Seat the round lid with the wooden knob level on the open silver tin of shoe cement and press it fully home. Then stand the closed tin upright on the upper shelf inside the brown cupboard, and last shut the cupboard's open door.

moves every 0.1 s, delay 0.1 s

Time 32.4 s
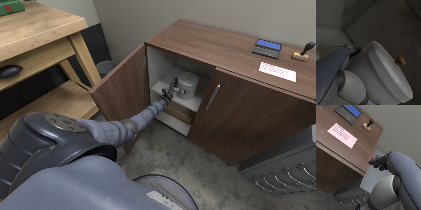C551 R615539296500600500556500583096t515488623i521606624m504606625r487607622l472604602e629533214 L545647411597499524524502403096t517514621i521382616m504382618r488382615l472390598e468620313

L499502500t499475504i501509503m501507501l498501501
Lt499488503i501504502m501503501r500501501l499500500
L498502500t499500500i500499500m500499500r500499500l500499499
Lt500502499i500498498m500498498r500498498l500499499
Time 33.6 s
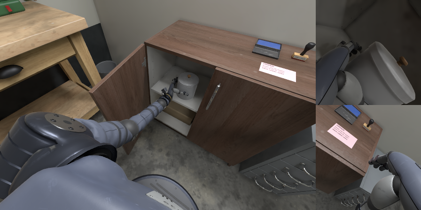C551 R615539296500600500557500583096t515488623i521606624m504606625r487607622l472604602e629533214 L545648411597499524524501403096t515535608i521371607m504370608r487369604l469374582e468620313

L487498497t500501499
L476496493
L468494488
L471490477499500501500
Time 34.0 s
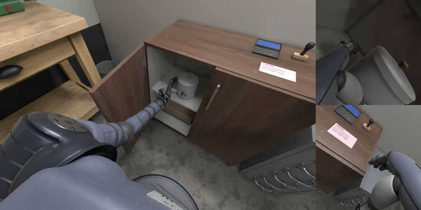C551 R615539296500600500557500583096t515488623i521606624m504606625r487607622l472604602e629533214 L537647408597499524524501403096t515536606i521371607m504370608r487369604l469374583e457624308

L479485465
L487481456499500501500
L492479453498500501500
L496478452498500501500
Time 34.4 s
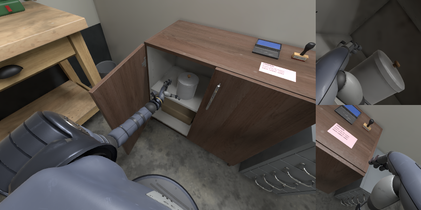C551 R615539296500600500556500583096t515488623i521606624m504606625r487607622l472604602e629533214 L529640392597502525525499403096t515536606i521371607m504370608r487369604l469374583e442630290

L496478452498501500500
L496479454499501500500
L497481457499500501500
L498485467499500501500
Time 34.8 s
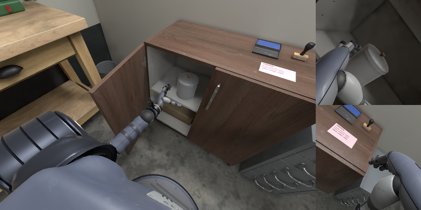C551 R615539296500600500556500583096t515488623i521606624m504606625r487607622l472604602e629533214 L527632374597504525525497403096t515536606i521371607m504370608r487369604l469374583e437632277

L498490479
L499495490
hold
hold
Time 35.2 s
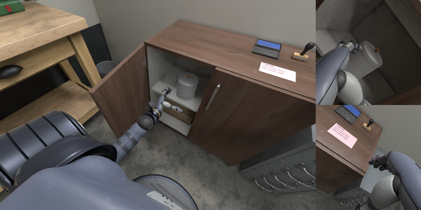C551 R615539296500600500556500583096t515488623i521606624m504606625r487607622l472604602e629533214 L526628364597505525525496403096t515536606i521371607m504370608r487369604l469374583e435632267

hold
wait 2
L500501500
L501501501
hold
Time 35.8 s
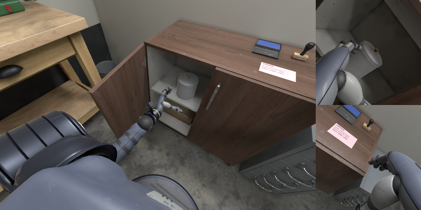C551 R615539296500600500556500583096t515488623i521606624m504606625r487607622l472604602e629533214 L526628364597505525525496403096t515536606i521371607m504370608r487369604l469374583e435631267

L500500500
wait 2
R500496500e500496500 L500497500e496496503
R500490500e500490500 L500490500e496489503
R499482500e500483500 L500482500e499482501
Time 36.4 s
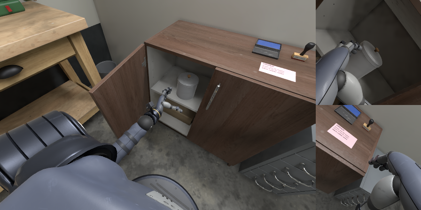C551 R615539296500600500557500582096t515488623i521606624m504606625r487607622l472604602e629533214 L526628364597505525525496403096t515536606i521371607m504370608r487369604l469374583e435631268

R499477500e500478501 L500476500e500479500
R500472500e499476502 L500472500e499479501
R500476500e499478501 L500476500e499480501
R500480500e500480500 L500481500e500480500
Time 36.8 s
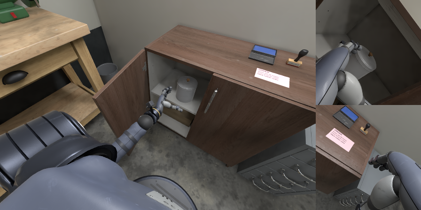C551 R615536297500600500557500582096t515488623i521606624m504606625r487607622l472604602e629531214 L526626364597505525525496403096t515536606i521371607m504370608r487369604l469374583e434630268

R500482500e500481499 L500482500e500480499
R500481500e500481499 L500481500e500480499
R500480500e500480500 L500480500e500480500
R500482500e500481499 L500482500e500480499
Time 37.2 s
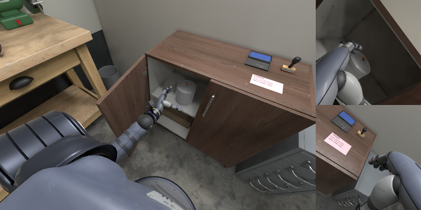C551 R615537296500600500556500583096t515488623i521606624m504606625r487607622l472604602e629531214 L526626364597505525525496403096t515536606i521371607m504370608r487369604l469374583e434630268

R500487500e501484498 L500487499e501480498
L500494499e501489498
R500499500 Le500498500
L500500501499500500500
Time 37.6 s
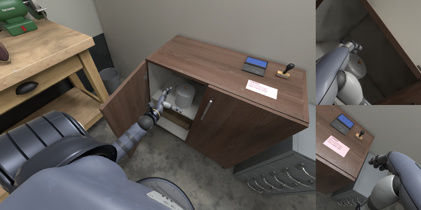C551 R615539297500600500556500583096t515488623i521606624m504606625r487607622l472604602e629533214 L526628364597505525525496403096t515536606i521371607m504370608r487369604l469374583e435631268

hold
hold
L498492498500501502500t500496504i500504504m500504504r500504504l501504505
L496483496500501504500t500489509i500512510m500512510r500512510l503510511
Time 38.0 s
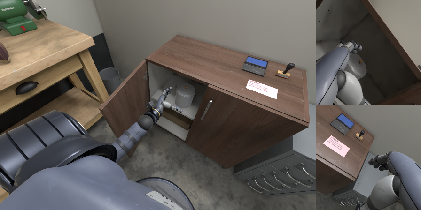C551 R615539297500600500556500583096t515488623i521606624m504606625r487607622l472604602e629533214 L526628364597506524525495403096t515536606i521371607m504370608r487369604l469375583e433631269

L492471493501502506500t500488509i500512510m500512510r500512510l503510511
L490460491501503508500t500490507i500514509m500513509r500512509l501510509
L488453489501503510500t500494504i500514508m500513508r500512508l500511509
L486450489501503511500t500496502i500513507m500513506r500513506l500511508
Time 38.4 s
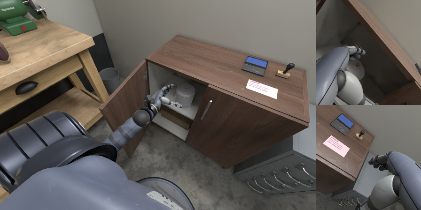C551 R615539297500600500556500583096t515488623i521606624m504606625r487607622l472604602e629533214 L522614360596516521522499402096t515523617i521386619m504385620r487384617l472388597e422626276

L482450490500504513500t500497502i500511505m500512504r500513504l500512507
L476453492500505515500t500495502i500511502m500512501r500512501l500510506
L469462496501506516500t500493504i500510501m500513500r500513500
L465472501501506517500t500492504i500511500m500512500r500512500l500504502
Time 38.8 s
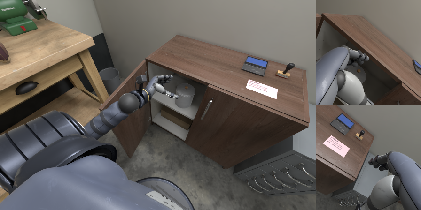C551 R615539297500600500556500583096t515488623i521606624m504606625r487607622l472604602e629533214 L513593356592535516515503401096t515517620i521402626m504401625r488401621l472402606e404610294

L461483505501505517500t500490504i500511500m500512500r500513500l500509503
L459491507501505517500t500488502i500510499m500512500r500513500l500512502
L457496509501506517500t500490501i500510500m500512500r500512500l500511501
L456499511501506518500t500489500i500512500m500512500r500512500l500512500
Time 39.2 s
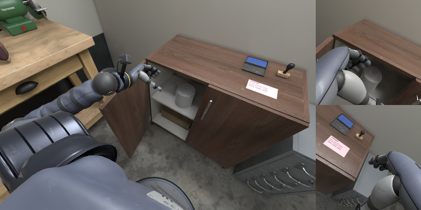C551 R615539297500600500556500583096t515488623i521606624m504606625r487607622l472604602e629533214 L495588358581558509505508400073t515505625i521416625m504417625r488418621l472415609e386587296

L455501512501505517500t500488500i500512500m500512500r500512500l500512500
L455502512501505517500t500488500i500512500m500511500r500511500l500512500
L455503512501506518500t500488500i500506500m500505500r500505500l500505500
L455503512501506518500t500488500i500505500m500504500r500503500l500504500
